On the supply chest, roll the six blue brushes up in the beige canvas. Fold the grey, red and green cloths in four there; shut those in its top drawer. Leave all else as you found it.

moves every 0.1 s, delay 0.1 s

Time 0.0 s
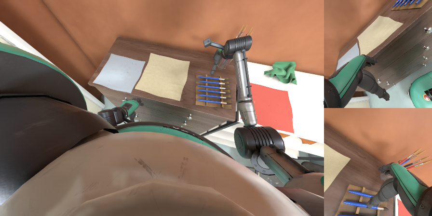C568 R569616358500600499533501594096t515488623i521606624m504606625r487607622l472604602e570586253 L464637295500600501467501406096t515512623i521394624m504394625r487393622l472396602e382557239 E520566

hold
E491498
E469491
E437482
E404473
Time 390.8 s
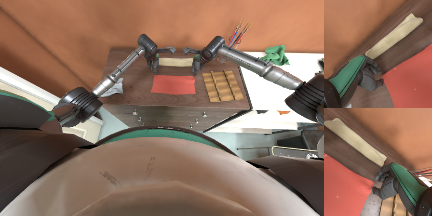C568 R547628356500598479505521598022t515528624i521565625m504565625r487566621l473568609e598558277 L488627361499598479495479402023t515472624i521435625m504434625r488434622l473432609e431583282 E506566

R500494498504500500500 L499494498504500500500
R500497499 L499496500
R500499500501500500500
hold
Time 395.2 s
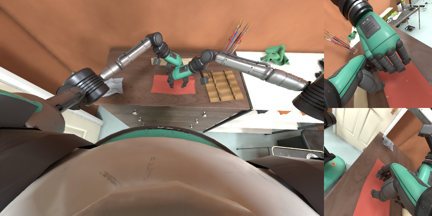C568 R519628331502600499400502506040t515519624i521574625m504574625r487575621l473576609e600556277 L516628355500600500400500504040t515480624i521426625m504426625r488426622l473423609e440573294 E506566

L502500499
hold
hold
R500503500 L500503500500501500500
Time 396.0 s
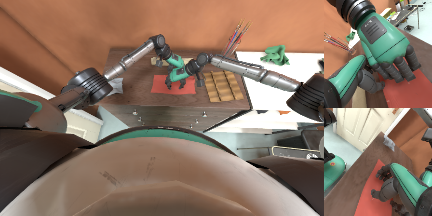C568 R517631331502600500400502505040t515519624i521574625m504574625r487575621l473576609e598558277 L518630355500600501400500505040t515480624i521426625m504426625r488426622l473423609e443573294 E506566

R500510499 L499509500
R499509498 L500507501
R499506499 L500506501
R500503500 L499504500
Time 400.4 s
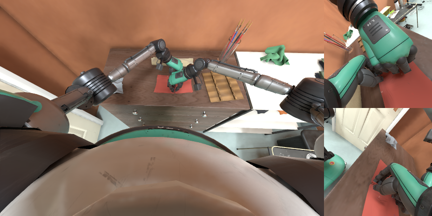C568 R516637331502600500400502506002t513536625i521553626m504552626r487549623l472549609e596561277 L518636356499600500400499506001t516464626i522449626m504448625r487453621l473451609e446573295 E506566

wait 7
R501497499 L499496500
R501488500 L499488500
R500479501499500501500 L500479501500500499500
R500472500 L500472500
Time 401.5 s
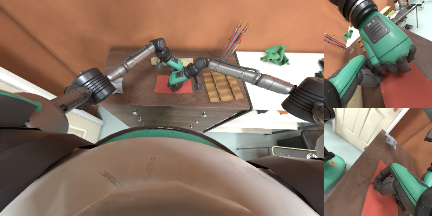C568 R516634330502600500400502506001t513536625i521552626m504552626r487548623l472549609e597560277 L517634355498600500400498506000t516464626i522449626m504448624r487453621l473451609e445573294 E506566

R500470498500500501500 L499469499
R499469498 L499469499
R499469499 L499469499499501499500
R498470499e505486503 L498470499
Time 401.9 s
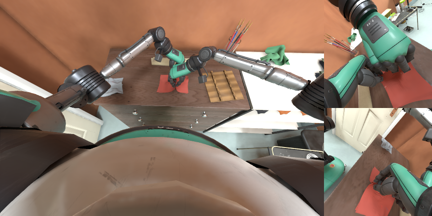C568 R516622330501600500400501506001t513536625i521552626m504552626r487548622l472549609e600556277 L517621355499600500400499506000t516464626i522449626m504448624r487453621l473451609e441571296 E506566

R496472498e504486503 L497472498500500500500
R495474497 L495474497
R491476495 L490477496
R485479493 L486480493
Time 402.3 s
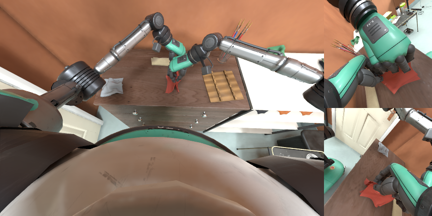C568 R515610330501600500400501506001t513536625i521552626m504552626r487548622l472549609e602550278 L516609354500600500400500506000t516464626i522449626m504448624r487453621l473451609e437569297 E506566

R480482492 L481483492
R478486491 L478485492
R480489491 L480489492
R485493493 L485493493
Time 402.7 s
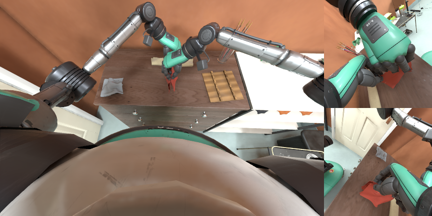C568 R507602326501600500400501506001t513536625i521552626m504552626r487548622l472549609e600548281 L508601351500600500400500506000t516464626i522449626m504448624r487453621l473451609e429569295 E506566

R492496496499500501500 L492496496
R498499498 L497499499
hold
hold
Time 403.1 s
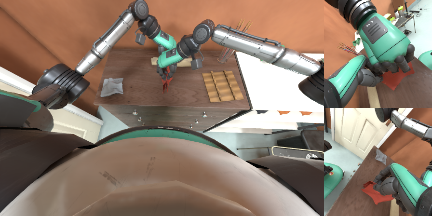C568 R503600324501600499400501506001t513536625i521552626m504552626r487548622l472549609e598548282 L504599349500600500400500506000t516464626i522449626m504448624r487453621l473451609e425569294 E506566

R500500500
hold
hold
hold
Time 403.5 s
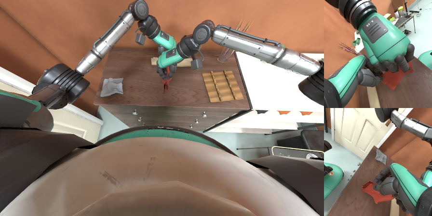C568 R503600325500600499400500506001t513536625i521552626m504552626r487548622l472549609e598548282 L504599349500600500400500506000t516464626i522449626m504448624r487453621l473451609e425569294 E506566

hold
hold
hold
hold
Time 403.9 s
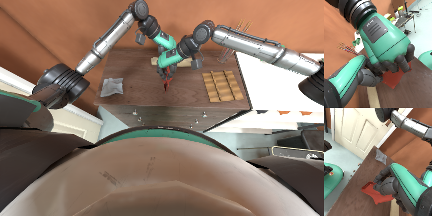C568 R503600324500600499400500506001t513536625i521552626m504552626r487548622l472549609e598548282 L504599349500600500400500506000t516464626i522449626m504448624r487453621l473451609e425569294 E506566

hold
hold
hold
hold
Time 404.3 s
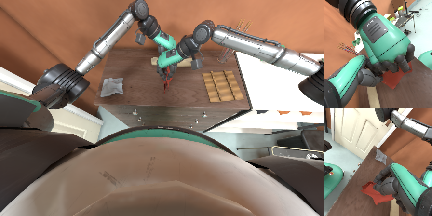C568 R503600324500600499400500506001t513536625i521552626m504552626r487548622l472549609e598548282 L504599349500600500400500506000t516464626i522449626m504448624r487453621l473451609e425569294 E506566

hold
hold
hold
hold
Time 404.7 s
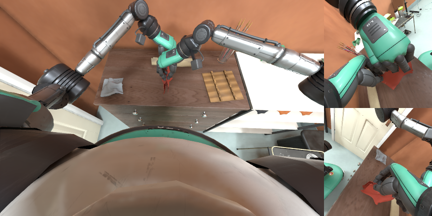C568 R503600324500600499400500506001t513536625i521552626m504552626r487548622l472549609e598548282 L504599349500600500400500506000t516464626i522449626m504448624r487453621l473451609e425569294 E506566

hold
hold
hold
hold
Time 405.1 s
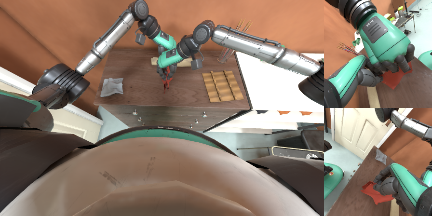C568 R503600324500600499400500506001t513536625i521552626m504552626r487548622l472549609e598548282 L504599349500600500400500506000t516464626i522449626m504448624r487453621l473451609e425569294 E506566

R497500499 L497500499
R494500499 L495500499
R492500499 L492500499
R491500499501500499500 L491501499
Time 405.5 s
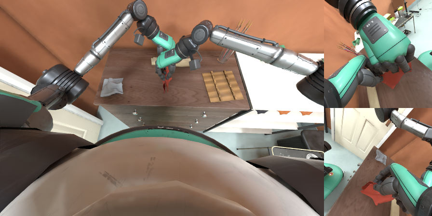C568 R501600324500600499400500506001t513536625i521552626m504552626r487548622l472549609e597549283 L503599349500600500400500506000t516464626i522449626m504448624r487453621l473451609e424569294 E506566

R490501498 L490501498
R489501498e493498506 L490501498499500499500
R488502498 L488502497
R487502498 L487503497500500499500
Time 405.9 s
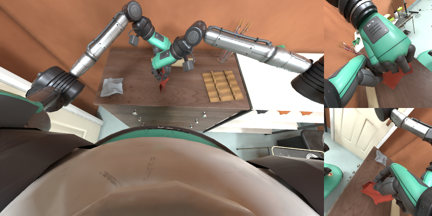C568 R497600324501600499400501506001t513536625i521552626m504552626r487548622l472549609e595548285 L498600348501600499400501506000t516464626i522449626m504448624r487453621l473451609e421569292 E506566

R487503497 L487503497
R486503497501500499500 L487503497
R487503497 L487503496
R487504496 L487504496500500499500
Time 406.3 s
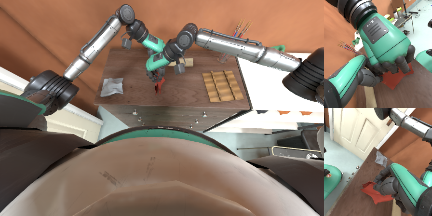C568 R491602322502600500400502506001t513536625i521552626m504552626r487548622l472549609e591549287 L493601347502600500400502506000t515464626i522449626m504448624r487453621l473451609e417570289 E506566

R487505496 L487505496e487499493
R487506495 L487506495
R488507495 L487507495
R488507496 L488508496
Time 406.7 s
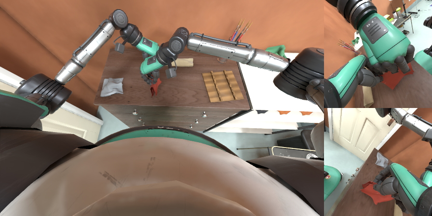C568 R486604321502600500400502506001t513536625i521552626m504552626r487547622l472549609e586550289 L487604345502600500400502506000t515464626i522449626m504448624r487453621l473451609e411570286 E506566

R489508498500500499500 L489508498499500499500
R489509499 L490508499
R490510499 L489510499
R490510500 L490511500
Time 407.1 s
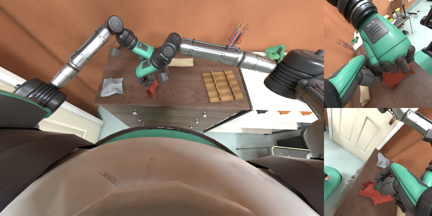C568 R481608320503600500400503506001t513536625i521552626m504552626r487547622l472549609e582552290 L482607344503600499400503506000t515464626i522449626m504448624r487453621l473451609e408571283 E506566

R490510500500500499500 L490510500500500499500
R489509500 L489509500
R488509500 L488509501
R489509501 L488509501
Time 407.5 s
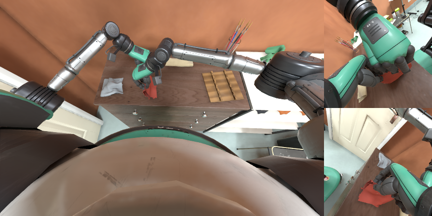C568 R476613320504600500400504506001t513536625i521552626m504552626r487547622l472549609e577554291 L477612344504600499400504506000t515464626i522449626m504448624r487453621l473451609e406572280 E506566

R489508501e488500503 L489508500
R489508501 L489508501500500499500
R489508501501500499500 L489509501
R489510500 L489510500
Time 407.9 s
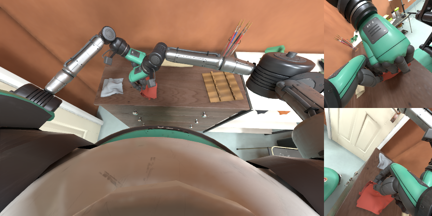C568 R471617320505600500400505506001t513536625i521552626m504552626r487547622l472549609e572556292 L472616345505600499400505506000t515464626i522449626m504448624r487453621l473451609e404572278 E506566

R489509500 L489509500
R489509501 L489509501
R490510501 L490509501
R490510500 L490510500
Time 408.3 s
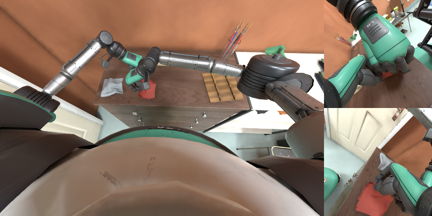C568 R466621321505600500400505506001t513536625i521552626m504552626r487547622l472549609e566557293 L468620345505600499400505506000t515464626i522449626m504448624r487453621l473451609e403572277 E506566

R489509500 L490510500
R489509501 L490509501500500499500
R489509500500500500500 L489509501
R490510500 L489510500
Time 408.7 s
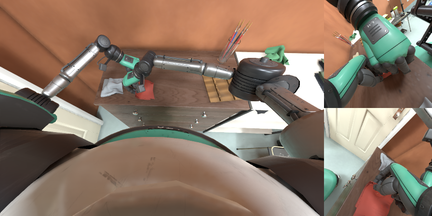C568 R462625321506600500400506506001t513536625i521552626m504552626r487547622l472549609e561560292 L463625345506600499400506506000t515464626i522449626m504448624r487453621l473451609e402573275 E506566

R490510501 L489510500
R490509501 L489509501
R490508500 L490508501
R490508500 L491508500
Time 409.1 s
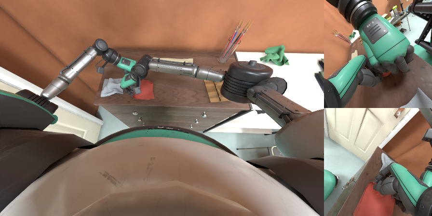C568 R457630321506600500400506506001t513536625i521552626m504552626r487547622l472549609e554562291 L458629345506600499400506506000t515464626i522449626m504448624r487453621l473451609e401573274 E506566

R491507501 L491507500
R492506501 L492507500
R493506501 L493506500
R493506500 L494505500
